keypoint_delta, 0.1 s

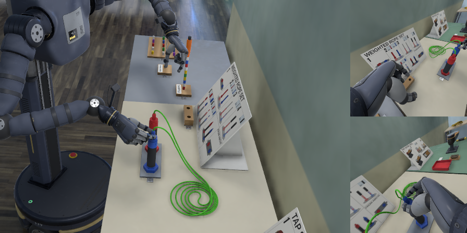R -11 843 1064, 82 48 31, 36 -2 -93, 10, tips 15 29 124, 15 64 125, 7 44 70, -10 42 62, -22 40 56. L 59 780 1460, -23 88 -41, -86 1 50, 32, tips 14 -14 124, 15 -79 126, 6 -43 74, -10 -40 66, -22 -39 60. Base. Camera 1024, 5 58 81, 100 -9 0

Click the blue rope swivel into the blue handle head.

R500500500502500496498500504t500501501i500500500m499500502r500500502l501498503 L500500500504500498496500502t500500500i500500500m500500500r500500500l500500500 B500500500
